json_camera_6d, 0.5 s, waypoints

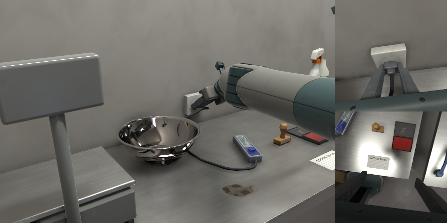R 586 -117 944, 3 94 34, 84 -21 49, 128. L 128 -26 1249, -42 34 85, 84 -21 50, 35. Camera 502, -3 -94 -34
{"right": {"position": [0.586, -0.117, 0.944], "rotation": [-0.534, -0.267, 0.802, 0.845, -0.205, 0.494], "gripper": 0.128}, "left": {"position": [0.128, -0.026, 1.249], "rotation": [-0.342, -0.919, 0.197, 0.843, -0.207, 0.497], "gripper": 0.035}}

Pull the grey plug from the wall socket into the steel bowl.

{"right": {"position": [0.588, -0.117, 0.941], "rotation": [-0.534, -0.267, 0.802, 0.845, -0.205, 0.494], "gripper": 0.128}, "left": {"position": [0.150, -0.023, 1.215], "rotation": [-0.353, -0.912, 0.208, 0.840, -0.210, 0.501], "gripper": 0.025}}
